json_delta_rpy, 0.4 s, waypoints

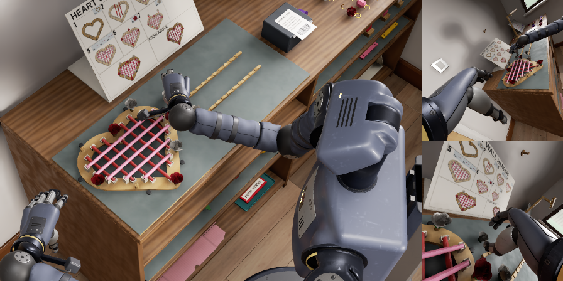R 505 -482 69, 13 -46 -88, 25 -84 48, 40, tips 15 19 125, 23 75 125, 7 74 125, -10 40 66, -22 39 59. L 660 70 248, -3 -40 -91, -5 91 -40, 96, tips 15 12 123, 21 -106 124, 4 -106 125, -13 -107 122, -28 -104 102. Camera 296 711 1621, 3 -56 -83, -99 -14 5

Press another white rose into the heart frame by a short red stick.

{"right": {"position": {"x": 0.3, "y": -3.2, "z": -3.5}, "rotation": {"roll": -0.2, "pitch": -0.1, "yaw": -0.2}, "thumb": {"thumb_x": 0.1, "thumb_y": -0.2, "thumb_z": 0.0}, "index": {"index_x": 0.3, "index_y": 0.0, "index_z": 0.0}, "middle": {"middle_x": 0.0, "middle_y": 0.1, "middle_z": 0.0}, "ring": {"ring_x": -0.1, "ring_y": -0.3, "ring_z": -0.2}, "little": {"little_x": 0.2, "little_y": 0.0, "little_z": 0.1}}, "left": {"position": {"x": 0.6, "y": 0.0, "z": -0.4}}}
